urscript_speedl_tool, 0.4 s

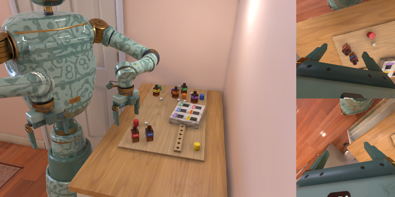R -345 498 668, 0 100 0, 66 0 75, 110. L -91 533 869, 0 100 1, 66 -1 75, 110. Base. Camera 1526, 0 45 89, 100 0 0

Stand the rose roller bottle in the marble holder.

speedl(in_tool([0.000, 0.000, 0.000, 0.00, 0.00, 0.00]), a=5) # right
rq_move(0) # right
speedl(in_tool([-0.074, 0.034, 0.028, 0.00, 0.00, 1.10]), a=5) # left
rq_move(106) # left
set_base([0.000, 0.000, 0.000])
